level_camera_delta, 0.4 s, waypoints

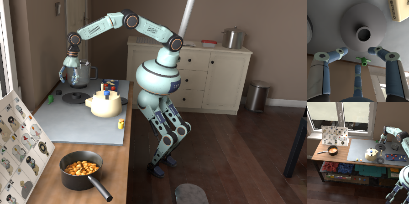R -449 571 1565, -9 99 -9, -16 -11 -98, 57, tips 0 -37 147, 32 18 147, -32 18 147. Base. Camera 694, 3 39 92, 100 -9 0

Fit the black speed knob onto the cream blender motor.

R414547553497532506501t500500500i500500500m500500500 B500500500
